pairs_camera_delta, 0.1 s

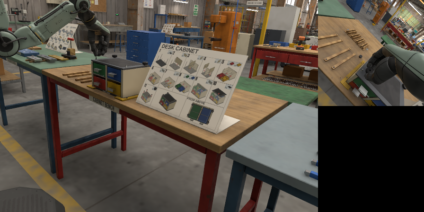R -308 -276 1237, -4 92 39, 47 -33 82, 19, tips 19 36 149, 31 74 149, 9 73 150, -13 52 67. Base. Camera 1233, 6 -94 -34

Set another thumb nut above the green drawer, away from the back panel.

position x=-4 y=-1 z=+3 grip=-15 thumb thumb_x=+1 thumb_y=+16 thumb_z=-4 index index_x=-1 index_y=-6 index_z=-2 middle middle_x=-1 middle_y=-9 middle_z=-3 ring ring_x=+0 ring_y=+0 ring_z=+0 | base forward=+0 left=+0 turn_left=+0.0
